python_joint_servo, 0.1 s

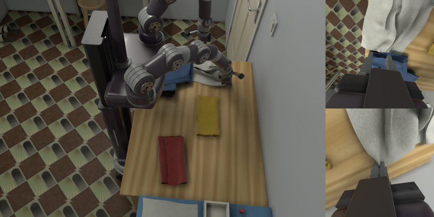R joints -40 77 20 44 -10 19 -119, 516 173 830, 30 17 -94, 18 96 23, 6. L joints 27 31 29 113 -1 7 -25, 333 327 945, 0 0 -100, 1 -100 0, 39. Torso joints 825. Base. Camera 239 -931 2140, -6 56 -83, 100 10 -1
right.servo_j([-0.692, 1.339, 0.356, 0.769, -0.173, 0.335, -2.081])
right.gripper.move(0.006)
left.servo_j([0.467, 0.541, 0.502, 1.980, -0.016, 0.114, -0.445])
left.gripper.move(0.039)
torso.move(0.825)
base.move(0.000, 0.000, 0.000)

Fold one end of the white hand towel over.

right.servo_j([-0.665, 1.340, 0.372, 0.760, -0.221, 0.266, -2.079])
right.gripper.move(0.007)
left.servo_j([0.466, 0.541, 0.502, 1.980, -0.017, 0.114, -0.444])
